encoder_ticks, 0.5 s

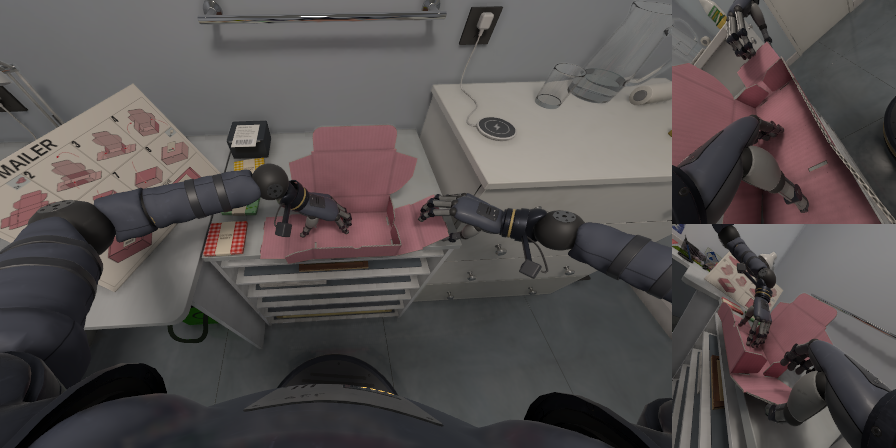R joints 50 75 -77 108 -24 26 85, 470 -212 864, 24 47 -85, 38 76 53, 62, tips 16 8 124, 21 84 125, 4 84 125, -12 85 122, -27 87 110. L joints 63 39 -83 101 78 -48 -22, 486 55 796, 5 1 -100, -20 98 0, 96, tips 16 12 123, 21 -104 125, 3 -107 124, -12 -107 121, -28 -103 103. Torso joints 655. Base. Camera 120 4 1355, 57 3 -82, 6 -100 0
2617,2902,1173,3277,1778,2343,3019,62,16,8,124,21,84,125,4,84,125,-12,85,122,-27,87,110,2761,2496,1102,3195,2935,1504,1792,96,16,12,123,21,-104,125,3,-107,124,-12,-107,121,-28,-103,103,655,0,0,2048

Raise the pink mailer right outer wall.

2871,2854,1003,3369,1479,2275,3421,58,14,12,125,21,85,125,4,85,125,-12,85,122,-27,87,110,2763,2486,1091,3180,2932,1485,1795,96,15,12,123,21,-106,124,4,-101,127,-12,-107,122,-28,-104,102,654,0,0,2048
